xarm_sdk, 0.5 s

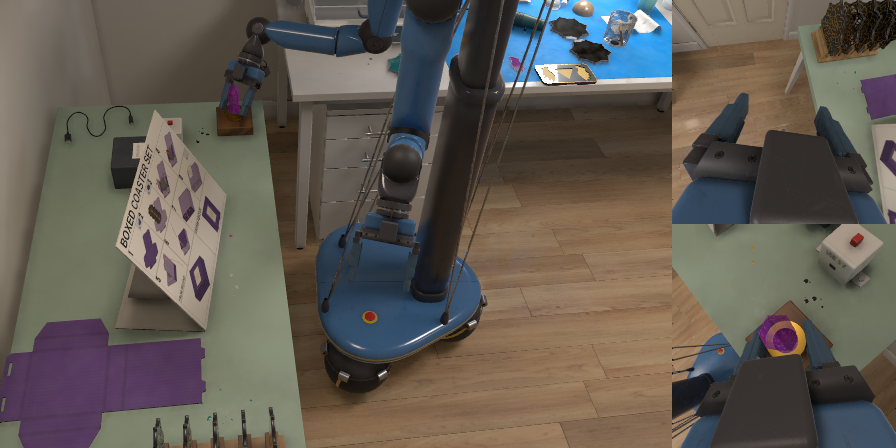R 496 -140 60, 32 61 -73, 89 -47 1, 54. L 187 624 240, 18 65 -74, 96 -26 0, 94. Base. Camera 391 1483 1288, -9 -69 -72, -100 6 6
right.set_servo_cartesian([496.2, -140.4, 60.3, 179.6, -43.4, 62.5])
right.set_gripper_position(485)
left.set_servo_cartesian([187.1, 623.6, 240.0, -179.9, -42.0, 74.7])
left.set_gripper_position(850)
base.move(0.0, 0.0, 0.0)

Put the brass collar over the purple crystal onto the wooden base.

right.set_servo_cartesian([497.5, -142.2, 55.0, 180.1, -43.0, 22.8])
right.set_gripper_position(396)
left.set_servo_cartesian([188.5, 623.1, 240.3, -179.8, -42.0, 74.6])
base.move(0.0, -0.1, 0.0)
